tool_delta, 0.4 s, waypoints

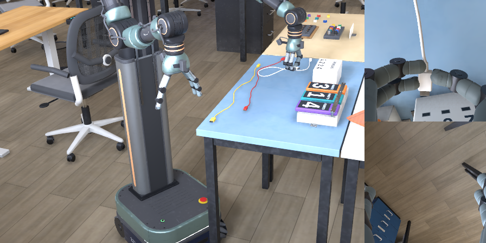R -55 605 1373, 0 100 0, 81 0 58, 126, tips 0 -75 146, 12 74 147, -12 74 147. L 436 782 2002, -1 100 -1, 64 1 77, 8, tips 0 15 129, 12 -7 130, -12 -13 130. Base. Camera 839, -3 45 89, 100 7 0

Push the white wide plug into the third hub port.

R499500500 L465528518500501474492t500483489i500513492m500515492 B500500500
